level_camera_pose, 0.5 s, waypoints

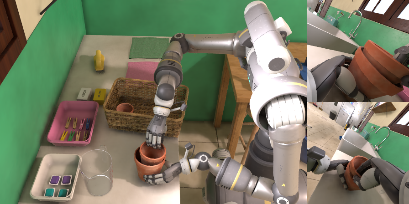R 31 954 852, 4 99 -17, -39 -14 -91, 2, tips 16 41 99, 17 55 105, 4 55 105, -10 56 101, -23 69 92. L -3 1029 797, -88 21 42, 43 0 90, 81, tips 8 13 102, 19 -89 103, 5 -87 105, -10 -87 103, -23 -84 88. Camera 1077, 0 65 76, 100 0 0
R508739463504599483461486409002t500500500i500500500m500500500r500500500l500500500 L499757449412521542543500590081t500500500i500500500m500500500r500500500l500500500

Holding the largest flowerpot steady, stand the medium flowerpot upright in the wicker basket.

R507734461500597475462477410000t500520488i500478492m500490497r500498499 L499757449411521541542501591073t497470503i499518503m499514500r500505501l500499499
